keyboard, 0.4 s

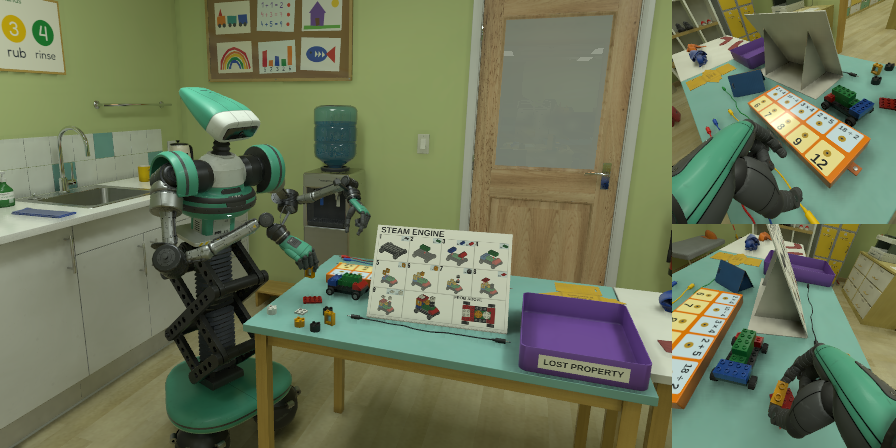R -87 546 1651, 24 90 36, 82 1 -57, 15, tips 15 26 124, 15 67 125, 6 44 63, -10 42 57, -22 42 51. L 72 502 1993, -29 91 -31, -75 -1 67, 27, tips 15 -18 124, 15 -76 125, 7 -43 74, -10 -40 66, -21 -39 60. Base. Camera 655, 0 23 97, 100 -1 0

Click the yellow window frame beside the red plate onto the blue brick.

R> d67 r7 w33 q7 x14
